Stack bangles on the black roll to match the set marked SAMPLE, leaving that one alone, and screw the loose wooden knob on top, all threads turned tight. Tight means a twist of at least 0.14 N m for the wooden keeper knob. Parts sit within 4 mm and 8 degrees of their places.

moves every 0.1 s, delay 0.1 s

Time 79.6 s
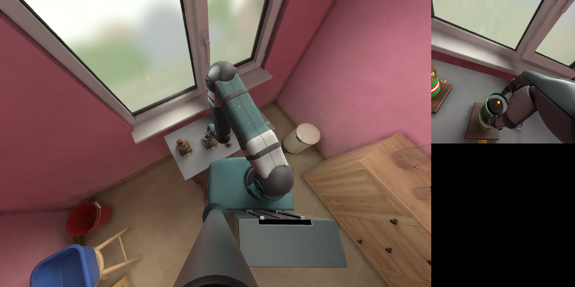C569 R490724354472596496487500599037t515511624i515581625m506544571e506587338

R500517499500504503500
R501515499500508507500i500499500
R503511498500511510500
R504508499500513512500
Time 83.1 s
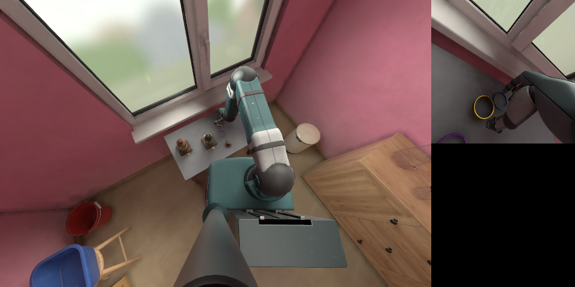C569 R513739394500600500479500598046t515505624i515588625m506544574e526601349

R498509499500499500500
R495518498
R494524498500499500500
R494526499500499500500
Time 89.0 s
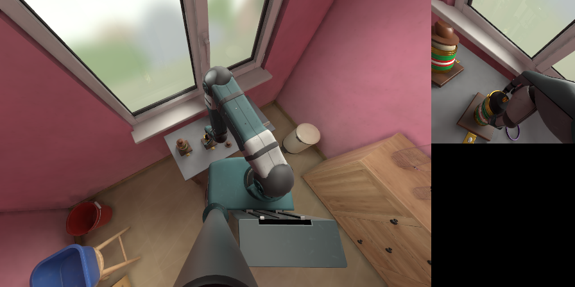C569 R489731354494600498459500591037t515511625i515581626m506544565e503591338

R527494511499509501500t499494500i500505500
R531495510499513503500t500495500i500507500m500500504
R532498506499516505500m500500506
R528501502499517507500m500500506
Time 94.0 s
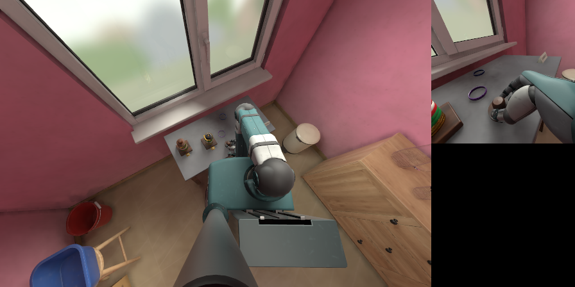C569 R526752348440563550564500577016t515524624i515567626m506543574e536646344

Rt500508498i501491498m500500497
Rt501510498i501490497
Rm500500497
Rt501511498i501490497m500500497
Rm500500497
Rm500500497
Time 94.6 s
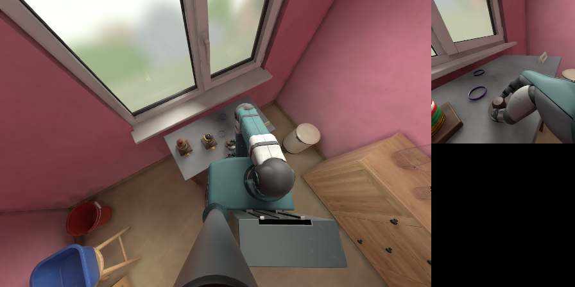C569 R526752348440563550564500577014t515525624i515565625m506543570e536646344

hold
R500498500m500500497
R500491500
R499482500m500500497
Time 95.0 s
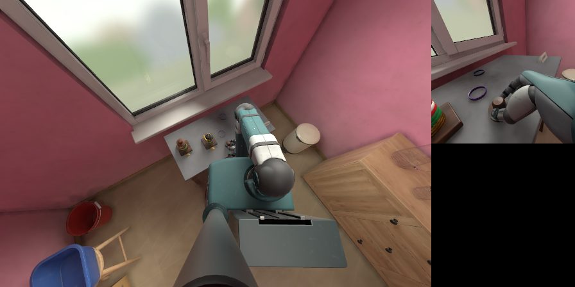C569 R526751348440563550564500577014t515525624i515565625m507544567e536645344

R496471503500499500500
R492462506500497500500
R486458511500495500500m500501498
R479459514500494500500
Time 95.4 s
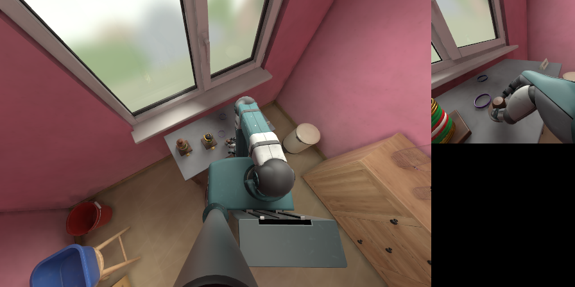C569 R525740349440563549563500578014t515525624i515565625m507544564e534635348

R471462515500492500500
R465465512500490500500
R460471508500489500500
R456477503501488501500
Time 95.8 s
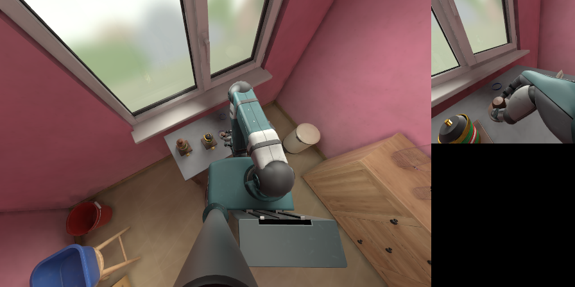C569 R514724354435563542554500584015t515525624i515565625m507545563e524616349

R456485499501488501500
R460491496500489500500
R470496496500491500500
R480498496500494500500
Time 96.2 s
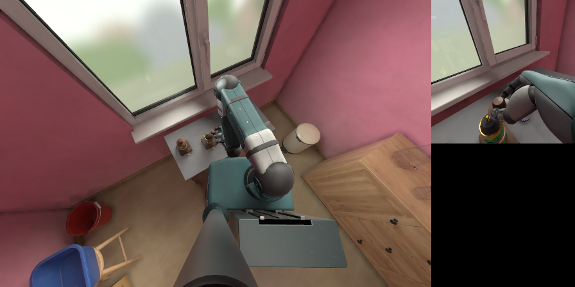C569 R497717355428563530539500592015t515525624i515565625m507545563e511605344

R488499497
R493500498500498500500
R496500499
hold
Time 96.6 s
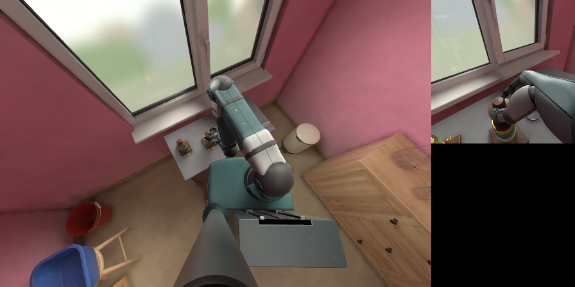C569 R490716353427563526533500594015t515525624i515565625m507545563e506604342

hold
hold
hold
R500503499
R500506499
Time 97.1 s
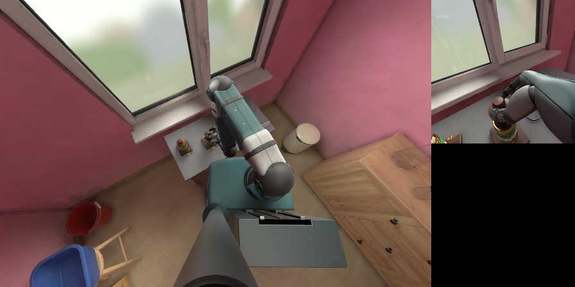C569 R490717353427563525533500594015t515525624i515565625m507545563e506604342

R500508499
R500508500
R500508500500500500500
R500507500
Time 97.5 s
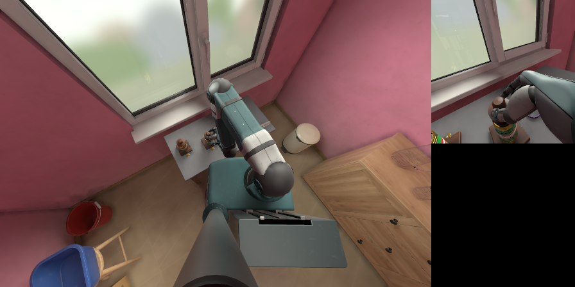C569 R490720353427563525533500595015t515525624i515565625m507545563e505607342

hold
hold
hold
R501500500499499498500t500508498i501493498
R501499499498498495500t500503500i500498500
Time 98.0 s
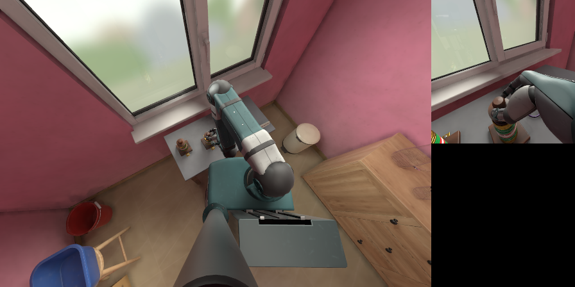C569 R490721353426563526533500595015t516525624i515565625m507545563e505609342

R503497498497496490500t500499500i500501500
R505494497495492484500t500497500i500503500
R506493496495488478500t500494500i500504500
R506493496495484475500t499484500i500517500m500499505
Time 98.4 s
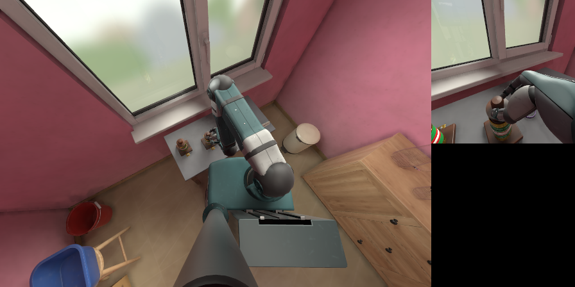C569 R491721352432571520528500596016t516525624i515567625m507545563e506601342

R505494497497481475500t499481500i500521500m500498507
R505496497498479476500i500517500m500498507
R504498496500478478500t500492500m500500506
R504499495502477479500i500502500m500501505
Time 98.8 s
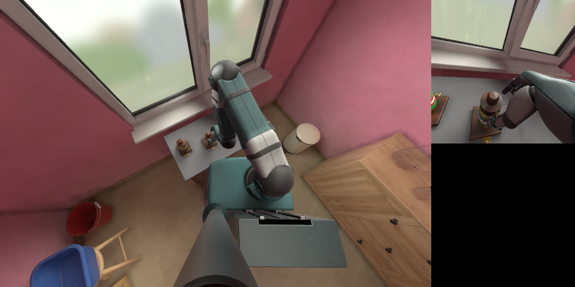C569 R495719350462593501501499600043t515507625i515588625m507543569e508586339

R504500495503477481500
R504501495504478483500
R503501496504482487500
R502501497503487491500
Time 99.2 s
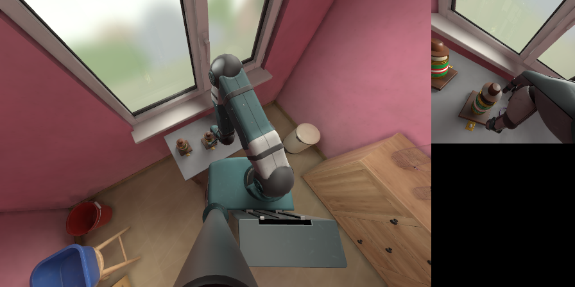C569 R498719348490599497468500595048t515504625i515589625m507543574e508581337

R501500498502492495500
R500500499501496498500
hold
R500500500500499500500
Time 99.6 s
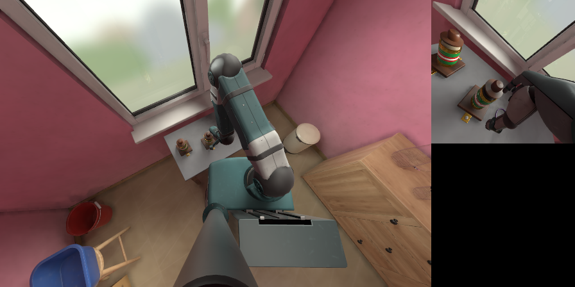C569 R499719347499600500455500589048t515504625i515589625m507543574e508580337

hold
R501500500500500500500
R500501500
R499503500
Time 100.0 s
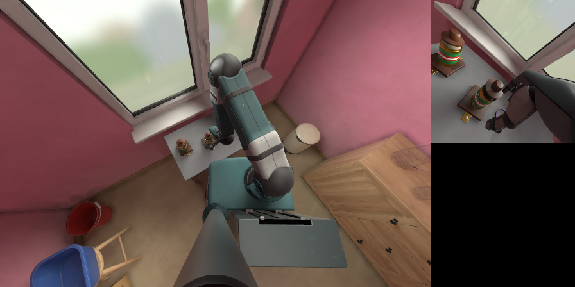C569 R499720347500600500455500589048t515504625i515589625m507543574e508580337

R499506499
R499506499
R500505498500499500500
R501504492i501500500
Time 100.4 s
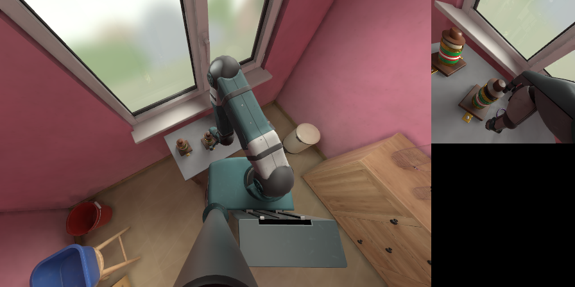C569 R498721347499600500455500589048t515504625i514589625m507543574e507582337

R502503485499498500500
R498503481499497499500
R493502482499495499500i503494501
R486502487499494499500i505494501
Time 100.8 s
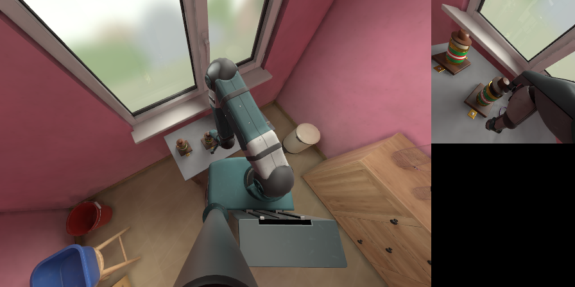C569 R498722341499600501452499588049t515504625i512592625m507543574e505584337

R480503494499494499500i505496501
R479503502499495499500
R481504509499496499500i503502501
R486504515499499499500i502503500
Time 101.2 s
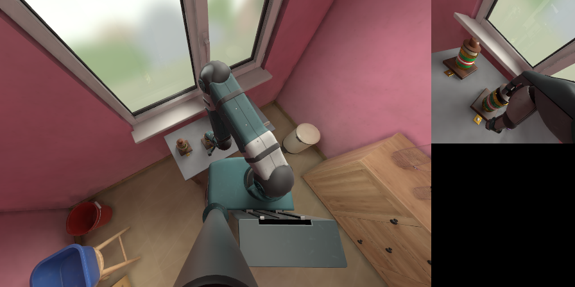C568 R493721340499600501447498585045t515504625i516585626m507543574e501583335

R492504517498501499500i501504500
R500504517498503499500i500504500
R507503516498504499500i500505500
R513503511499505499500i499505500
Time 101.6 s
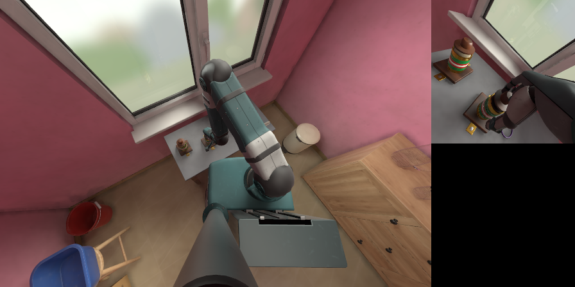C568 R490721347499600501448499585047t515504625i517588626m507543574e502582334

R517504506499505499500
R519503498499504499500i498502500
R517503491499503499500i498499500
R513503486i498496500
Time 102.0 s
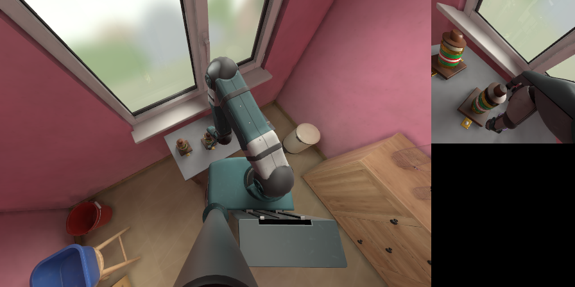C569 R496722348499600501453499588051t515504625i516595625m507543574e506582337

R508502482499499499500i499494500
R501502481499497499500i501491501
R494502482499495499500i503490502
R486502487499494499500i504492502
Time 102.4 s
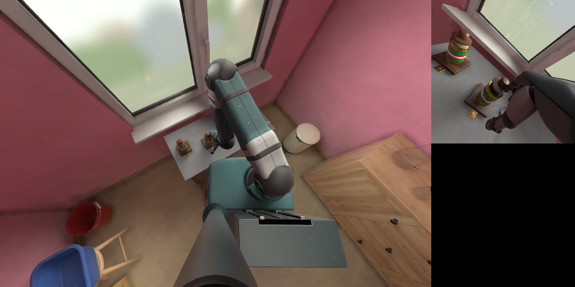C569 R498722341499600501452499588049t515504625i512592625m507543574e505584337

R480503494499494499500i504495501
R479503502499495499500i504498500
R482504509i504501500
R486504515i503503500
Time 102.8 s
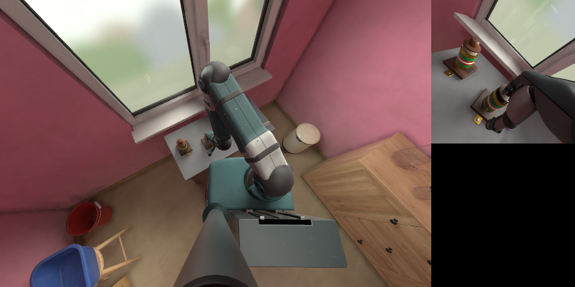C568 R492722340499600502446498584045t515504625i515583626m507543574e501584335

R492503518498501499500i501505500
R500503518498503499500i500505500
R507503515499504499500i500506500
R513503511499505499500i499505500
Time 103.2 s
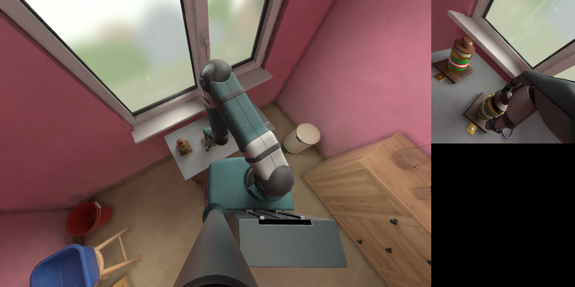C568 R490722347499600501448499585047t515504625i517587626m507543574e502582334

R517503505499505499500
R519503498499504499500i498502500
R518503491499503499500i498499500
R514502486i498496500
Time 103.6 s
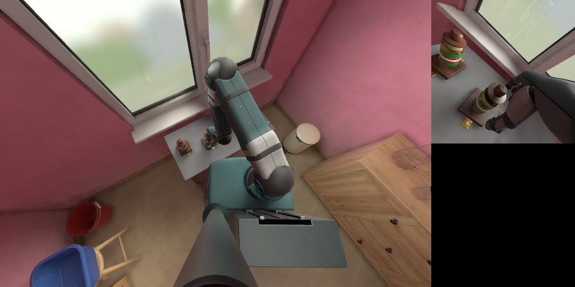C569 R496722348499600501453499588051t515504625i516595625m507543574e506583337

R508502482499499499500i499494501
R500502481499497499500i500492501
R493502482499495499500i502491501
R486502487499494499500i504491501
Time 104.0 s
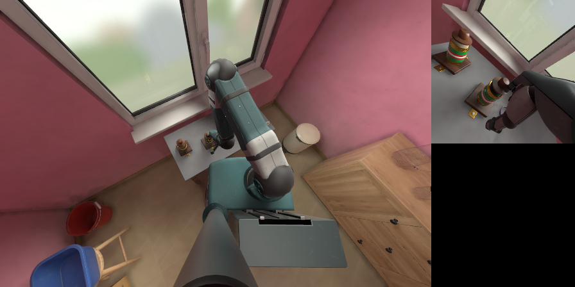C569 R498722341499600501452499588049t515504625i512592625m507543574e505584337

R481503494499494499500
R480503502499495499500i504498501
R481503509i504501500
R486503515i503503500
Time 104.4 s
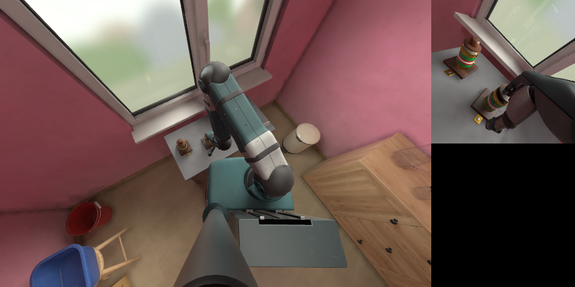C568 R493722340499600501446498584045t515504625i514584626m507543574e501584335

R492504518499501499500i502505500
R500503518499503499500i501506500
R507503516499504499500i500506500
R513503511499505499500i499506500
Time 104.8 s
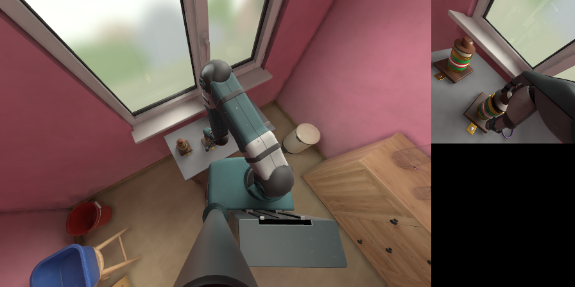C568 R490722347499600501448499585046t515504625i518587625m507543574e501583334

R517503505499505499500
R519503498499505499500
R518503491i498500500
R514502485i498496500
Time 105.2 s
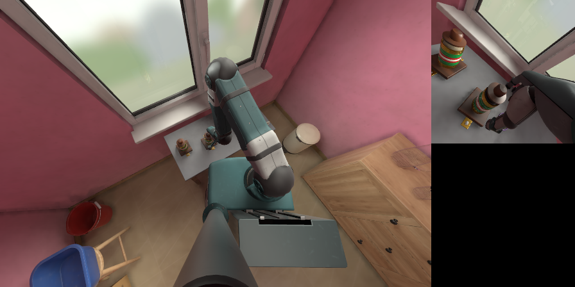C569 R496722348499600501453499588051t515504625i517595625m507543574e506583337

R508502482499499499500i498494501
R500502481499497499500i499491501
R493502482499495499500i502490502
R486502487499494500500i504491502
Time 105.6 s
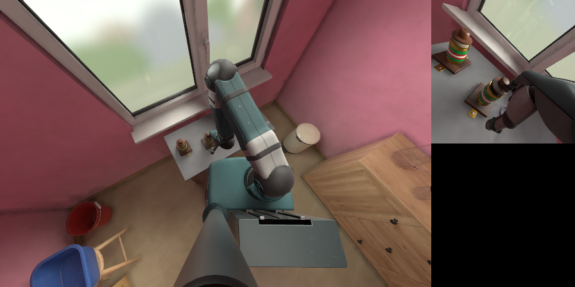C569 R498723341499600501452499588049t515504625i512592625m507543574e505585337

R481503494499494499500i504495501
R480503502499495499500i504498500
R481504507498496499500i504501500
R487504507i503503500
